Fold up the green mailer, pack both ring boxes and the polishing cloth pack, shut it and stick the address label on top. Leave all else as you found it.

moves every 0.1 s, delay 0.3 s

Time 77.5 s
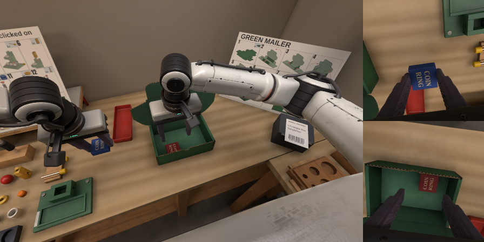C551 R493609326497599511405500470078e567557316 L434607314492597524405500470051e377527254 E483551

hold
hold
hold
hold
R500500500
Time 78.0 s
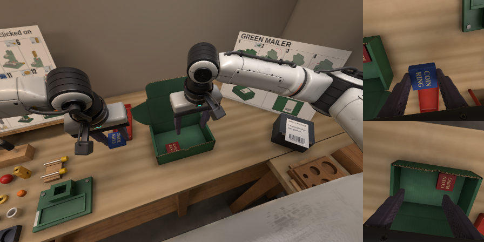C551 R504607330496599513405500470078e581553314 L444606319492597525404500470051e386527264 E483551

R501500501
hold
hold
hold
R524500509502499501500 L522498511
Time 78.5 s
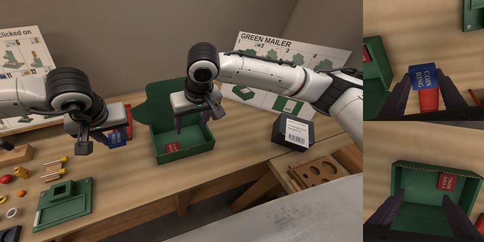C551 R504607330496599513405500470078e580553314 L444606318492597525404500470051e386527264 E483551

R549500519505499502500 L545498523e540498533
R560501523506499503500 L556498527
R559501522506499502500 L554497527
R556499522506499501500 L552497526
R556499523506499502500 L550501526
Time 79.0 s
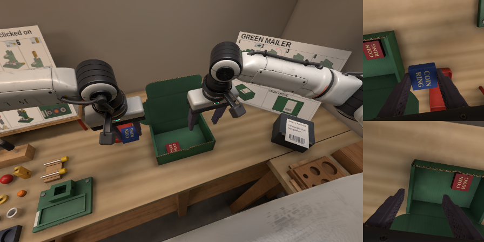C551 R518607336494598518405499469078e591552309 L456606325492597524405499470051e394527271 E483551

R556500524506499502500 L541519521
R551500528506499502500 L528538514
R528500540506498502500 L513551507
R505500553506499502500 L503554503
R490500559506499502500e478510527 L499540501
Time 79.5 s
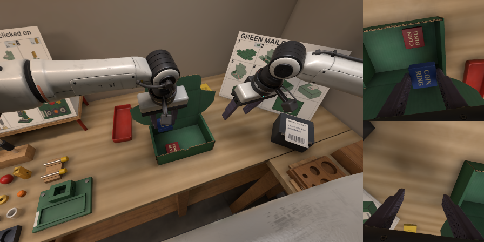C551 R549607349489595529406499466078e617544289 L482611338491597524405499470051e421531284 E483551

R483500559506499502500 L498521500
R480499558507499501500 L499511500
R478500558507499502500 L499510500500500500510
R475500558507499502500 L499507500
R471500555507499502500 L500500499
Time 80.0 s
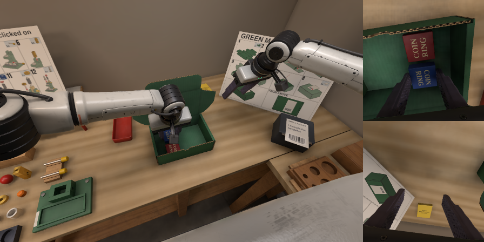C551 R549607378484591538407499464078e612546295 L484631339492597525404500470051e428543285 E483551

R466500554507499502500e453502528 L500485497
R465504548507499502500 L501465495
R475522528506500501500 L502458493
R487539509504500501500 L502458492500500500483
R495530501 L496460491
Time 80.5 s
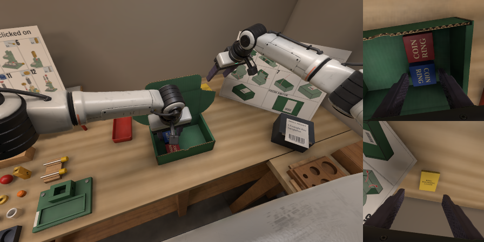C551 R535608409479585548408499461078e590551310 L484628338492597525404500470061e428542284 E483551

R497510499 L488463490499498499500
L476472489495489491500
L467480487491479483500
L463485487489475480500
L463486487489474480500
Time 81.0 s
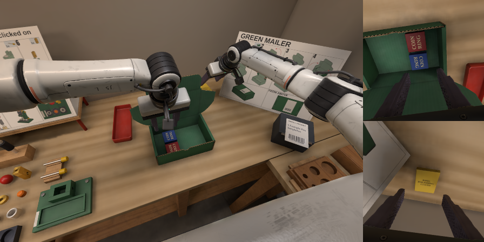C551 R530619414478583551408500461078e580557313 L481606333494597524406502467046e420530284 E483551

L462487487489474480500
L462486487489475480500
L462486487489475480500
L464487491489474480500
L470491505489474481500
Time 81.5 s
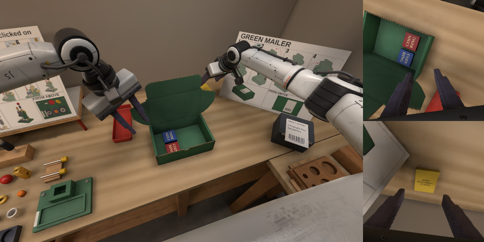C551 R530619414478583552408500461078e580557313 L460597326524597509437523426044e392532270 E483551

L479496522489475481500
L490501535490475480500
L499504541490475480500
L503505542490475481500
L503505539491476482500
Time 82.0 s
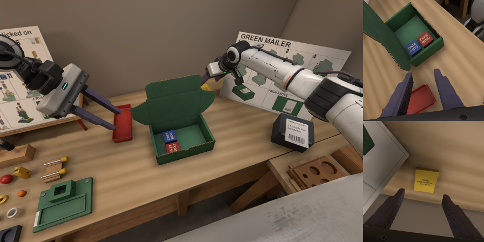C551 R530619414478583552408500461078e580557313 L445592327552585509484520403044e377539254 E483551

L502503524495485489500
L501501509
R500500500 L501500501501499500500
hold
hold
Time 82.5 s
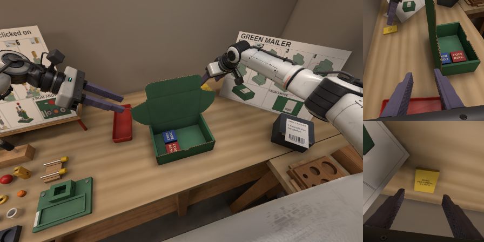C551 R530619413478583551408500461078e580557313 L445594347571567522529501404044e382548258 E483551

hold
hold
R497521507
R494539514
R495536510
R499522503
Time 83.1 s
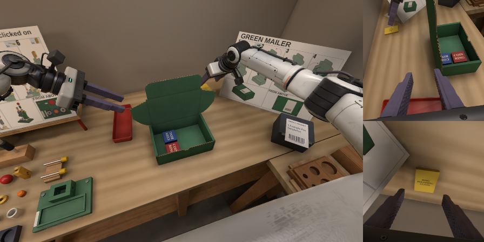C551 R530619414478583551408500461078e580557313 L445594347571567523530501405044e382548258 E483551

R501510500
hold
hold
R500501500500500500471
hold
